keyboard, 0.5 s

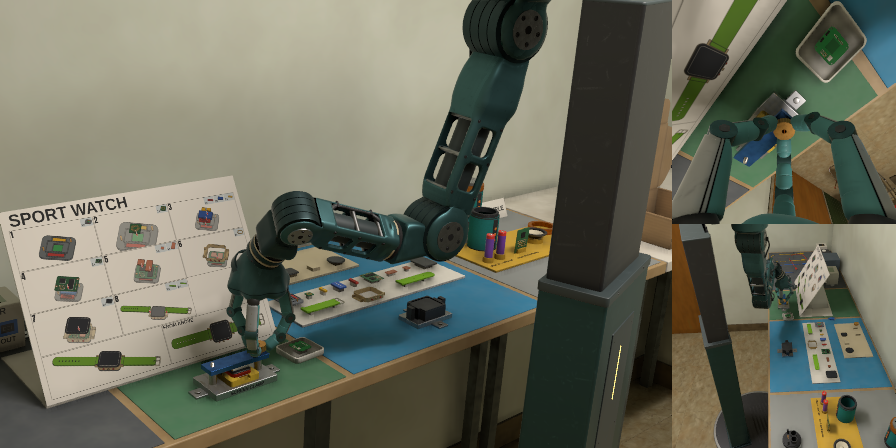R -97 637 1268, 0 100 1, 80 0 -61, 19, tips 0 -17 150, 16 9 150, -15 9 150. Base. Camera 694, 1 32 95, 100 -5 0

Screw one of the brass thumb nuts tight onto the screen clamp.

> e22 x15 middle 1 1 0
